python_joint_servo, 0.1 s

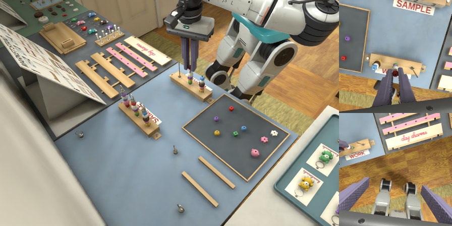R joints 105 0 -78 88 105 -102 90, 367 68 262, 0 0 -100, 0 -100 0, 128. L joints 64 56 -58 107 79 -103 90, 442 293 101, 0 -1 -100, 70 -72 1, 14. Torso joints 345. Base. Camera 650 843 565, -13 -63 -77, -95 30 -8
right.servo_j([1.828, 0.008, -1.364, 1.531, 1.824, -1.783, 1.578])
right.gripper.move(0.128)
left.servo_j([1.112, 0.982, -1.016, 1.863, 1.381, -1.791, 1.563])
left.gripper.move(0.014)
torso.move(0.345)
base.move(0.000, 0.000, 0.000)

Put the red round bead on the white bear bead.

left.servo_j([1.094, 0.982, -1.023, 1.865, 1.366, -1.772, 1.562])
left.gripper.move(0.009)
